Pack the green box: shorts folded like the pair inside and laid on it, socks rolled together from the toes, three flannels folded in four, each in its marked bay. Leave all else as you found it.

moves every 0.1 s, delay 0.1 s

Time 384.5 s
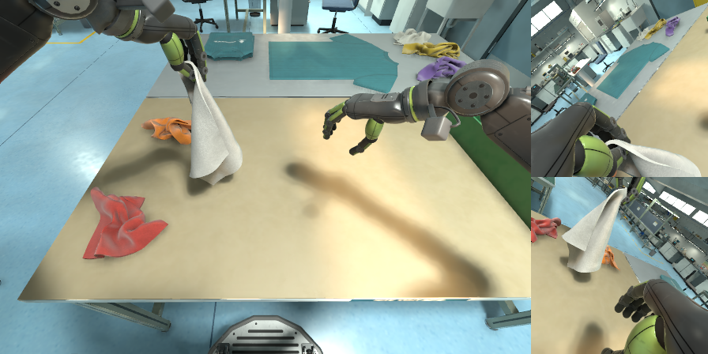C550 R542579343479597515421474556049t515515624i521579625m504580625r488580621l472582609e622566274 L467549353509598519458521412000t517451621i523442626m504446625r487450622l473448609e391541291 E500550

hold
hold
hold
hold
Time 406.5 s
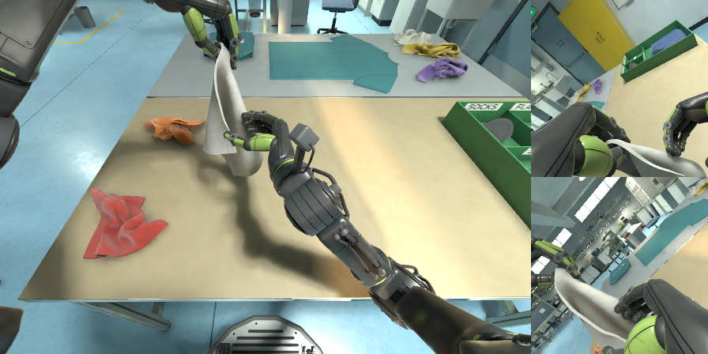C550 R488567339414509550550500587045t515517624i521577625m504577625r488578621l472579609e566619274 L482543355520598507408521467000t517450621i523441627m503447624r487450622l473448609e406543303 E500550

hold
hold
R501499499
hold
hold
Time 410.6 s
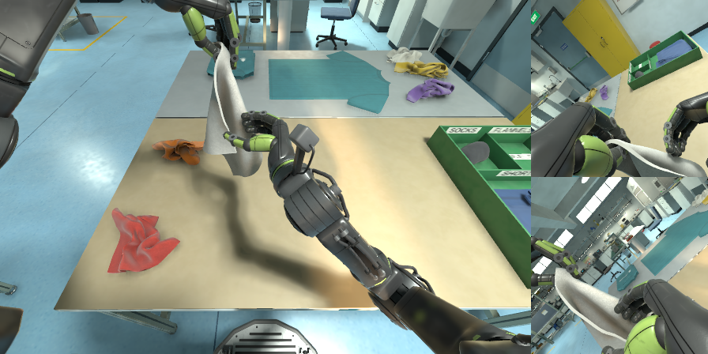C550 R488567338414509550550500587045t515517624i521577625m504577625r488578621l472579609e566619273 L482543355520598507408521467000t517450621i523441627m503447624r487450622l473448609e406543302 E500550

hold
hold
hold
hold
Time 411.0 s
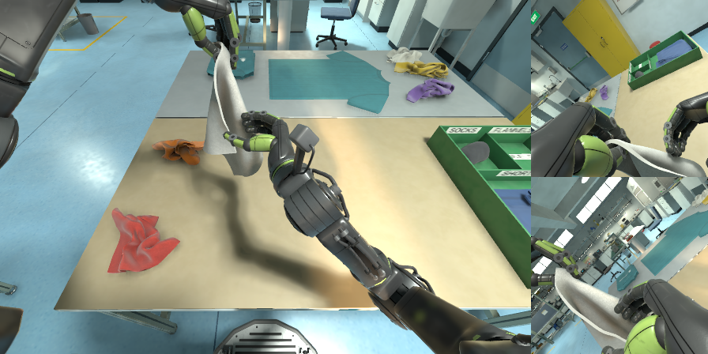C550 R488567338414509550550500587045t515517624i521577625m504577625r488578621l472579609e566619273 L482543355520598507408521467000t517450621i523441627m503447624r487450622l473448609e406543302 E500550

R500499499
R495498500e500495508
R489497501e500490516
R486496502e500487519
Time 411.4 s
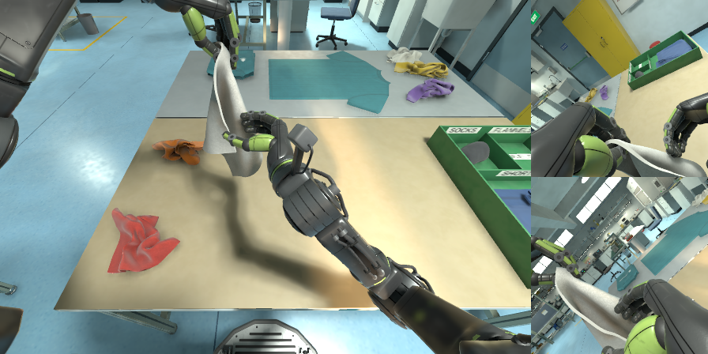C550 R487567339414509550550500587045t515517624i521577625m504577625r488578621l472579609e565618275 L482543355520598507408521467000t517450621i523441627m503447624r487450622l473448609e406543302 E500550

R486496502e499487518
R487498502e495491512
R488499501
R487499501
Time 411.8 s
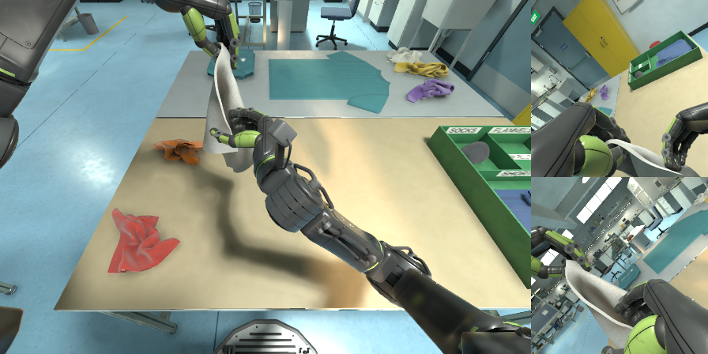C550 R481566340414509550550500587045t515517624i521577625m504577625r488578621l472579609e564614281 L482543355520598507408521467000t517450621i523441627m503447624r487450622l473448609e406543302 E500550

R489499501 L501497498
R495503500500498500500 L501492498
R502506498500496500500 L501485498
R506508498500495500500 L502482499
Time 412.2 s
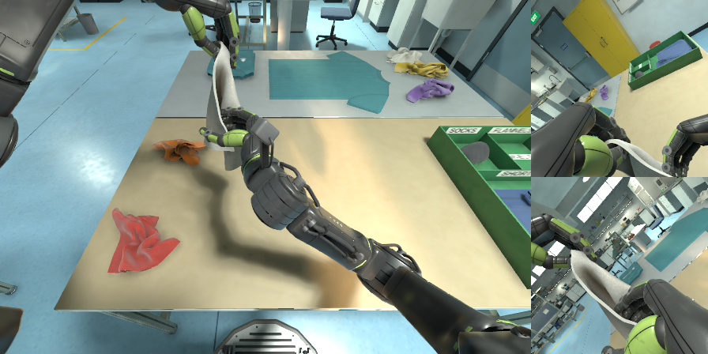C550 R476567341413509549549500587045t515517624i521577625m504577625r488578621l472579609e561614282 L482542355520598506408521467000t517450621i523441627m503447624r487450622l473448609e406542302 E500550

R507507498500495501500 L503481499
R506507498500496501500 L502482498
R505507498500496500500 L501483498
R503504499 L500489499
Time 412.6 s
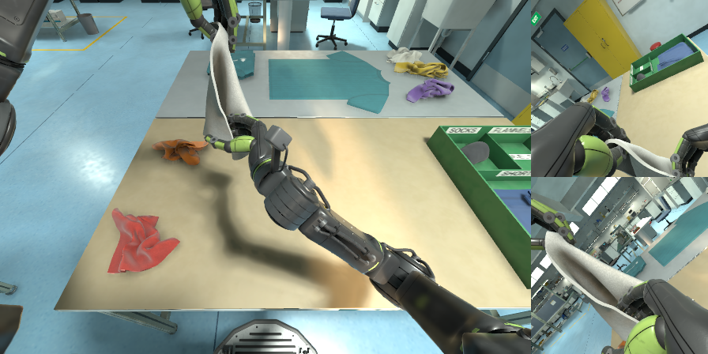C550 R478570340410509543544500590045t515517624i521577625m504577625r488578621l472579609e567614280 L482536355520598506408521467000t517450621i523441627m503447624r487450622l473448609e408538303 E500550

Re506498502
hold
L501499498
hold
